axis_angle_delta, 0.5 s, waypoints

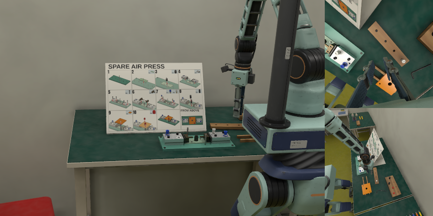R 398 71 100, 1 0 -100, 83 -56 0, 28. Base. Camera -1107 630 649, 93 -15 -33, -15 -99 3

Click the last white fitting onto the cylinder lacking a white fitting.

position: 4.9 -7.8 -1.4; rotation: -0.80 -0.59 0.00 1.1
base: 0.0 -0.1 0.0
